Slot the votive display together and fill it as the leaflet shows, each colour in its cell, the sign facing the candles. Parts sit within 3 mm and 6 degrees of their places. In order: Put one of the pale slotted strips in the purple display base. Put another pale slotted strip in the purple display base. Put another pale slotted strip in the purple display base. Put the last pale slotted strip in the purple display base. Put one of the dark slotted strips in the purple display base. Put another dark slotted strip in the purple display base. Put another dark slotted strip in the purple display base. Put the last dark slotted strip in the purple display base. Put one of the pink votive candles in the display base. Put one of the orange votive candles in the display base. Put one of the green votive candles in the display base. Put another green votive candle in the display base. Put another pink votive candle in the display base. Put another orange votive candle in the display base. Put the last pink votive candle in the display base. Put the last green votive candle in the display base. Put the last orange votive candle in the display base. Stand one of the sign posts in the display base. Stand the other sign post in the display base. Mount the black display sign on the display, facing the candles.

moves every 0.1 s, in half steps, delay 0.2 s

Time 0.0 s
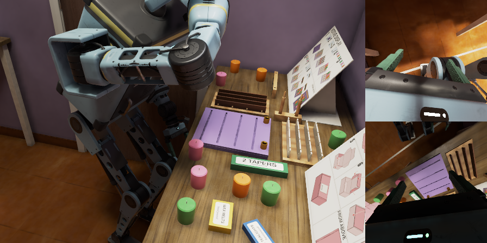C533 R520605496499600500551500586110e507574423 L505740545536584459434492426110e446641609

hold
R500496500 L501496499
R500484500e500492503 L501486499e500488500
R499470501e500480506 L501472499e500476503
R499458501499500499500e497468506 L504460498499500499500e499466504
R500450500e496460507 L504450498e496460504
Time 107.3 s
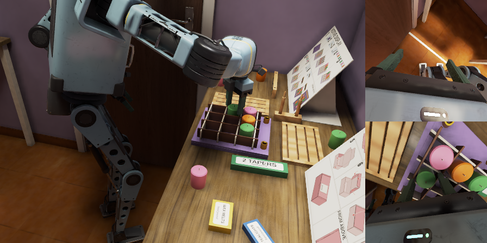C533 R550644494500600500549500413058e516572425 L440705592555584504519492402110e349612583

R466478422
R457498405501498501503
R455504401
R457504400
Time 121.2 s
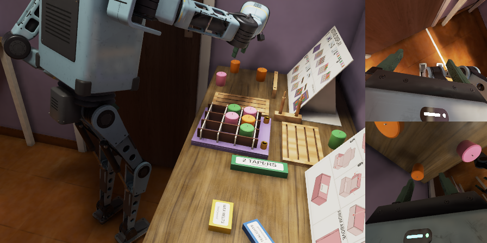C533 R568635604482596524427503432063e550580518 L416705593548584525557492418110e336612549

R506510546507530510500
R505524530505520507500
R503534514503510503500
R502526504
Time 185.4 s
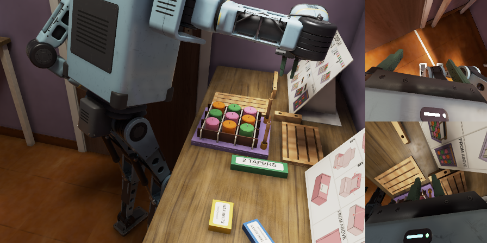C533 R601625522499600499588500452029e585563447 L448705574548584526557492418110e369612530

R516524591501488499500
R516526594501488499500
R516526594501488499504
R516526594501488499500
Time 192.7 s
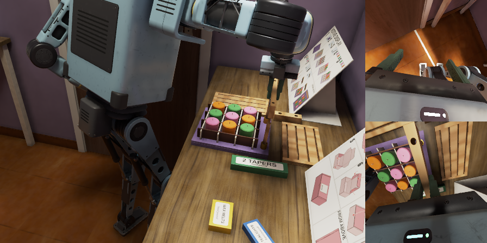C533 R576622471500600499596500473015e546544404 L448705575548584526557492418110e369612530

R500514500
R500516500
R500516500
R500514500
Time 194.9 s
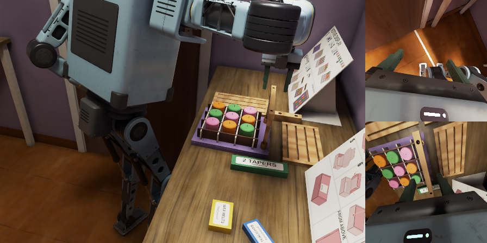C533 R576611471500600499596499473059e544544402 L448705575548584526557492418110e369612530

R500480500
R500494500
hold
hold
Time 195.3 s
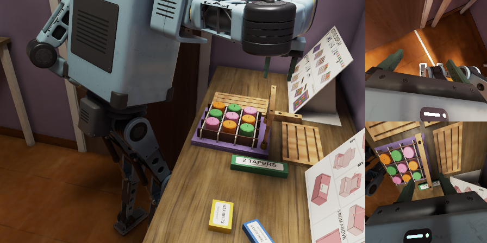C533 R576604471500600499596499473060e542544402 L448705575548584526557492418110e369612530

hold
hold
hold
hold
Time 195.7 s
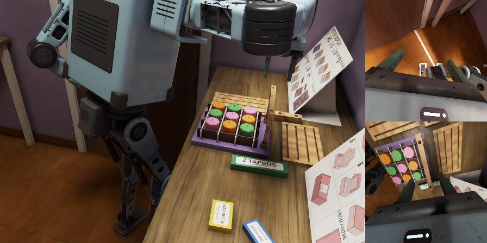C533 R576604471500600499596500473060e542544402 L448705575548584526557492418110e369612530

hold
hold
hold
hold
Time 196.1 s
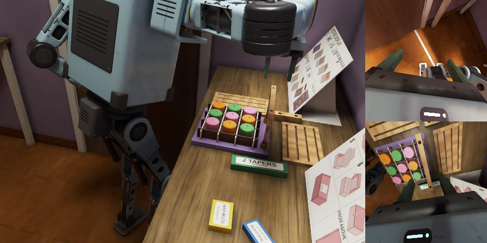C533 R576604471500600499596500473060e542544402 L448705575548584526557492418110e369612530

done
